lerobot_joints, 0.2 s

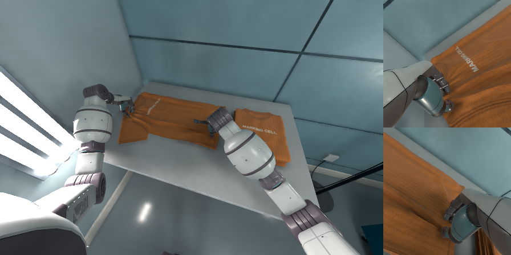R joints 62 16 -51 104 10 -90 52, 712 51 21, 0 1 -100, 100 1 0, 18, tips 22 40 153, 30 77 155, 6 78 154. L joints 45 28 24 85 33 -80 -24, 720 624 21, 1 1 -100, -100 -1 -1, 21, tips 21 -36 153, 30 -78 155, 6 -78 154. Torso joints 450. Base. Head 17 49. Camera 204 22 624, 63 20 -75, 30 -96 0
{"right_j1.pos": 61.7, "right_j2.pos": 16.4, "right_j3.pos": -51.0, "right_j4.pos": 104.0, "right_j5.pos": 9.7, "right_j6.pos": -89.7, "right_j7.pos": 51.9, "right_grip.pos": 15, "right_thumb_x.pos": 21.5, "right_thumb_y.pos": 39.5, "right_thumb_z.pos": 152.7, "right_index_x.pos": 29.8, "right_index_y.pos": 77.5, "right_index_z.pos": 154.6, "right_middle_x.pos": 6.1, "right_middle_y.pos": 78.3, "right_middle_z.pos": 154.4, "left_j1.pos": 45.1, "left_j2.pos": 28.2, "left_j3.pos": 24.4, "left_j4.pos": 85.5, "left_j5.pos": 32.5, "left_j6.pos": -80.1, "left_j7.pos": -23.7, "left_grip.pos": 18, "left_thumb_x.pos": 21.4, "left_thumb_y.pos": -36.4, "left_thumb_z.pos": 153.0, "left_index_x.pos": 29.9, "left_index_y.pos": -78.3, "left_index_z.pos": 154.6, "left_middle_x.pos": 6.0, "left_middle_y.pos": -78.2, "left_middle_z.pos": 154.1, "t1.pos": 449.5, "forward.pos": 0.0, "left.pos": 0.0, "turn_left.pos": 0.0, "pan.pos": 17.2, "tilt.pos": 48.6}

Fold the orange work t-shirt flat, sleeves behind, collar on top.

{"right_j1.pos": 61.6, "right_j2.pos": 16.4, "right_j3.pos": -51.1, "right_j4.pos": 103.8, "right_j5.pos": 9.6, "right_j6.pos": -89.5, "right_j7.pos": 51.9, "right_grip.pos": 0, "right_thumb_x.pos": 24.1, "right_thumb_y.pos": 62.7, "right_thumb_z.pos": 145.0, "right_index_x.pos": 29.4, "right_index_y.pos": 63.9, "right_index_z.pos": 149.4, "right_middle_x.pos": 6.1, "right_middle_y.pos": 71.8, "right_middle_z.pos": 151.3, "left_j1.pos": 45.2, "left_j2.pos": 28.1, "left_j3.pos": 24.3, "left_j4.pos": 85.0, "left_j5.pos": 32.4, "left_j6.pos": -80.0, "left_j7.pos": -23.8, "left_grip.pos": 0, "left_thumb_x.pos": 22.9, "left_thumb_y.pos": -57.8, "left_thumb_z.pos": 147.0, "left_index_x.pos": 29.9, "left_index_y.pos": -66.2, "left_index_z.pos": 150.5, "left_middle_x.pos": 6.0, "left_middle_y.pos": -72.1, "left_middle_z.pos": 151.6, "t1.pos": 449.1, "forward.pos": 0.1, "left.pos": 0.2, "turn_left.pos": 0.0, "pan.pos": 17.1, "tilt.pos": 48.6}
